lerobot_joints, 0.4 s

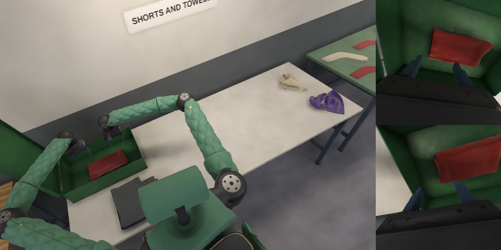R joints 98 21 -100 84 -82 83 -107, 865 20 201, 0 0 -100, 19 98 0, 76. L joints 102 38 -106 84 -80 82 32, 910 244 202, 0 0 -100, -19 -98 0, 76. Torso joints 672. Base. Camera -200 83 1317, 57 -34 -75, -61 -79 -11
{"right_j1.pos": 98.3, "right_j2.pos": 21.3, "right_j3.pos": -100.3, "right_j4.pos": 84.3, "right_j5.pos": -82.3, "right_j6.pos": 83.1, "right_j7.pos": -107.4, "right_grip.pos": 69, "left_j1.pos": 101.8, "left_j2.pos": 38.5, "left_j3.pos": -106.3, "left_j4.pos": 83.5, "left_j5.pos": -80.4, "left_j6.pos": 82.0, "left_j7.pos": 32.4, "left_grip.pos": 69, "t1.pos": 672.4, "forward.pos": 0.0, "left.pos": 0.0, "turn_left.pos": 0.0}

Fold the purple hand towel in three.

{"right_j1.pos": 98.3, "right_j2.pos": 21.3, "right_j3.pos": -100.2, "right_j4.pos": 84.4, "right_j5.pos": -82.3, "right_j6.pos": 83.0, "right_j7.pos": -107.4, "right_grip.pos": 69, "left_j1.pos": 101.8, "left_j2.pos": 38.5, "left_j3.pos": -106.3, "left_j4.pos": 83.6, "left_j5.pos": -80.4, "left_j6.pos": 82.0, "left_j7.pos": 32.5, "left_grip.pos": 69, "t1.pos": 672.5, "forward.pos": -9.3, "left.pos": -37.3, "turn_left.pos": -0.3}
